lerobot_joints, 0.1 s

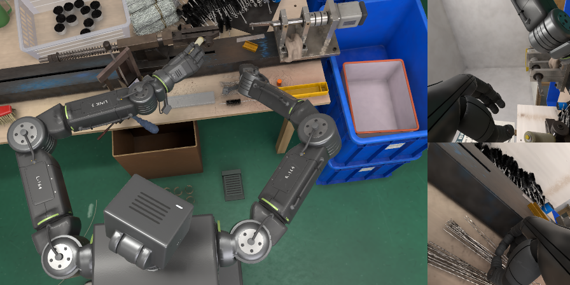R joints 99 45 -123 86 57 -40 66, 653 -284 762, 4 0 -100, 100 -5 4, 0, tips 15 31 90, 16 46 92, 5 37 59, -8 34 52, -18 34 48. L joints 96 23 -92 102 10 -31 37, 610 -128 1025, 85 -26 -46, 1 88 -48, 26, tips 13 -20 104, 18 -59 105, 3 -59 105, -10 -59 102, -23 -61 92. Torso joints 587. Base. Camera 0 -175 1983, 34 1 -94, -8 -100 -4
{"right_j1.pos": 99.0, "right_j2.pos": 45.5, "right_j3.pos": -122.6, "right_j4.pos": 86.1, "right_j5.pos": 57.3, "right_j6.pos": -39.7, "right_j7.pos": 66.4, "right_grip.pos": 0, "right_thumb_x.pos": 14.6, "right_thumb_y.pos": 31.0, "right_thumb_z.pos": 90.5, "right_index_x.pos": 15.6, "right_index_y.pos": 45.7, "right_index_z.pos": 91.6, "right_middle_x.pos": 5.3, "right_middle_y.pos": 36.6, "right_middle_z.pos": 59.3, "right_ring_x.pos": -8.2, "right_ring_y.pos": 34.3, "right_ring_z.pos": 52.5, "right_little_x.pos": -18.0, "right_little_y.pos": 33.6, "right_little_z.pos": 47.7, "left_j1.pos": 95.8, "left_j2.pos": 23.2, "left_j3.pos": -91.9, "left_j4.pos": 101.7, "left_j5.pos": 10.3, "left_j6.pos": -30.9, "left_j7.pos": 37.4, "left_grip.pos": 32, "left_thumb_x.pos": 12.7, "left_thumb_y.pos": -20.3, "left_thumb_z.pos": 104.3, "left_index_x.pos": 17.7, "left_index_y.pos": -58.7, "left_index_z.pos": 105.0, "left_middle_x.pos": 3.5, "left_middle_y.pos": -58.6, "left_middle_z.pos": 105.0, "left_ring_x.pos": -10.5, "left_ring_y.pos": -58.7, "left_ring_z.pos": 102.3, "left_little_x.pos": -23.2, "left_little_y.pos": -61.1, "left_little_z.pos": 92.0, "t1.pos": 587.5, "forward.pos": 0.0, "left.pos": 0.0, "turn_left.pos": 0.0}

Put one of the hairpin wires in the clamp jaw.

{"right_j1.pos": 101.1, "right_j2.pos": 46.7, "right_j3.pos": -122.0, "right_j4.pos": 88.0, "right_j5.pos": 57.9, "right_j6.pos": -41.1, "right_j7.pos": 65.7, "right_grip.pos": 0, "right_thumb_x.pos": 14.6, "right_thumb_y.pos": 32.8, "right_thumb_z.pos": 89.9, "right_index_x.pos": 15.5, "right_index_y.pos": 45.4, "right_index_z.pos": 90.9, "right_middle_x.pos": 5.2, "right_middle_y.pos": 36.6, "right_middle_z.pos": 59.9, "right_ring_x.pos": -8.4, "right_ring_y.pos": 33.8, "right_ring_z.pos": 52.4, "right_little_x.pos": -17.7, "right_little_y.pos": 33.6, "right_little_z.pos": 47.7, "left_j1.pos": 95.8, "left_j2.pos": 23.2, "left_j3.pos": -91.9, "left_j4.pos": 101.7, "left_j5.pos": 10.3, "left_j6.pos": -30.9, "left_j7.pos": 37.4, "left_grip.pos": 32, "left_thumb_x.pos": 12.8, "left_thumb_y.pos": -20.4, "left_thumb_z.pos": 104.7, "left_index_x.pos": 17.7, "left_index_y.pos": -57.6, "left_index_z.pos": 104.7, "left_middle_x.pos": 3.5, "left_middle_y.pos": -58.5, "left_middle_z.pos": 104.9, "left_ring_x.pos": -10.5, "left_ring_y.pos": -58.6, "left_ring_z.pos": 102.3, "left_little_x.pos": -23.2, "left_little_y.pos": -61.0, "left_little_z.pos": 92.0, "t1.pos": 587.5, "forward.pos": 0.0, "left.pos": 0.0, "turn_left.pos": 0.0}
